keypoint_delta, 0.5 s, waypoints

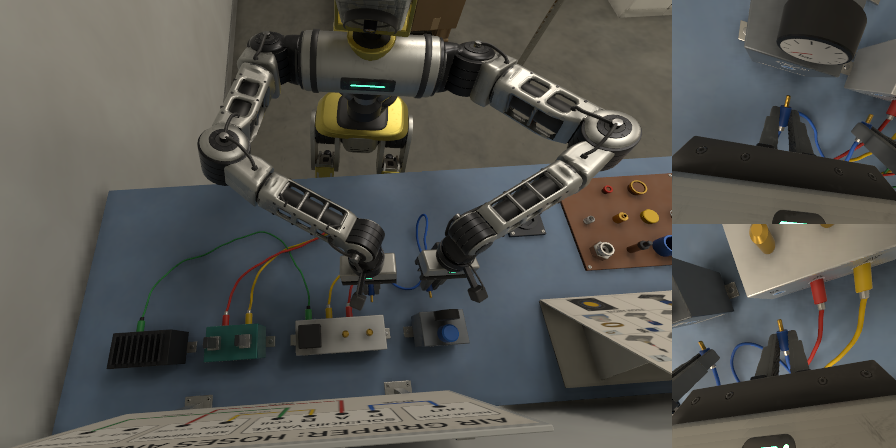R 75 724 137, 15 96 -22, -99 15 -1, 14. L 210 726 147, -13 96 -23, -98 -15 -9, 14. Base. Camera 1670, -1 93 38, 100 1 0

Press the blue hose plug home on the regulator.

R501508484489501502515497501 L502508486512502500485498497 B501500500
